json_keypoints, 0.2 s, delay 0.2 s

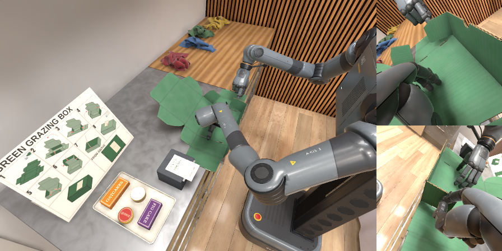R 488 -232 862, -1 -7 -100, 12 99 -7, 0, tips 35 77 94, 29 109 121, 6 41 65, -13 37 59. L 540 44 817, 2 -2 -100, -12 99 -2, 89, tips 17 6 123, 28 -99 124, 6 -99 125, -17 -99 121. Base. Camera 356 658 1555, 30 -59 -75, -89 -45 -1
{"right": {"points": [489.2, -223.2, 981.2, 487.0, -241.9, 862.2, 489.5, -222.1, 860.8], "thumb": [35.5, 77.2, 94.4], "index": [29.4, 108.9, 121.2], "middle": [5.6, 40.5, 64.9], "ring": [-13.0, 37.3, 59.1]}, "left": {"points": [536.9, 46.1, 937.4, 533.2, 97.9, 816.3, 546.1, -10.5, 818.7], "thumb": [16.7, 6.4, 123.0], "index": [28.4, -99.0, 124.3], "middle": [5.6, -99.4, 124.6], "ring": [-17.3, -99.3, 120.9]}, "base": [0.0, 0.0, 0.000]}

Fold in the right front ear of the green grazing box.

{"right": {"points": [488.9, -190.0, 982.4, 487.7, -211.0, 863.8, 488.5, -191.1, 862.0], "thumb": [35.4, 77.1, 94.5], "index": [29.4, 112.1, 120.1], "middle": [5.6, 40.6, 64.8], "ring": [-12.9, 37.4, 58.8]}, "left": {"points": [537.4, 45.6, 920.8, 531.0, 101.8, 800.9, 544.1, -10.2, 800.7], "thumb": [16.6, 6.0, 124.0], "index": [28.1, -99.2, 124.3], "middle": [5.6, -107.9, 125.2], "ring": [-17.7, -98.8, 120.9]}, "base": [0.1, 0.0, -0.001]}
